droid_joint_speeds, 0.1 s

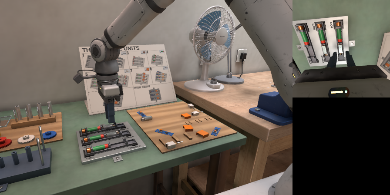R joints -37 31 96 0 53 -57, 506 334 893, 0 0 -100, 100 7 0, 28. Torso joints 417. Camera -95 420 1172, 89 -32 -33, -34 -94 0

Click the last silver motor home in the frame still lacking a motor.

[0.40, -0.19, 0.31, -0.01, -0.13, -0.36, 0.75, 0.000]
